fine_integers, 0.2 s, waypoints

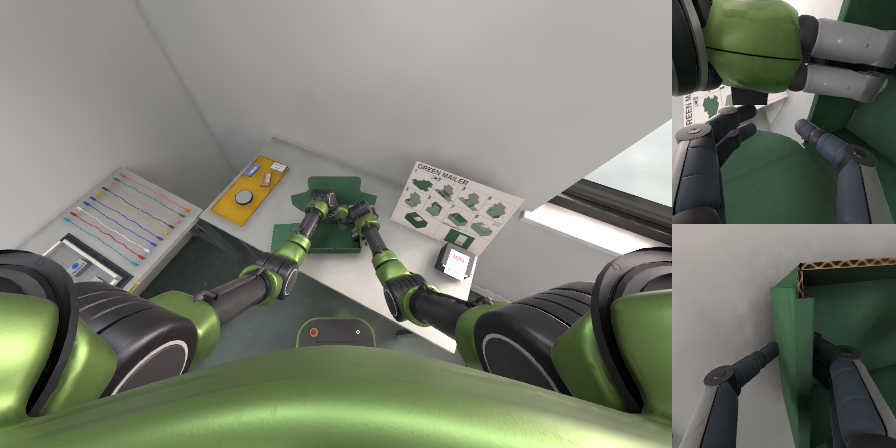R 514 -106 29, 0 24 -97, -2 97 24, 6, tips 0 -13 144, 12 10 145, -12 10 144. L 581 -111 114, 13 -86 -50, -5 50 -87, 42, tips 0 21 142, 12 -38 147, -12 -38 147. Base. Head 0 62. Camera 92 1 965, 47 0 -88, 0 -100 0
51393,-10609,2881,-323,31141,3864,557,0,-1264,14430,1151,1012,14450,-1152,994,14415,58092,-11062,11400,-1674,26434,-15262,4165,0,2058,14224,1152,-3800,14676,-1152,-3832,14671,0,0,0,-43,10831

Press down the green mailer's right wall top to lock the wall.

51313,-10622,2652,-326,31201,3889,17,0,-774,14295,1151,419,14209,-1151,356,14139,58057,-11070,10282,-1681,26454,-15261,8482,0,6458,14324,1151,-3848,14699,-1151,-3767,14627,8,-3,-2,-39,10831
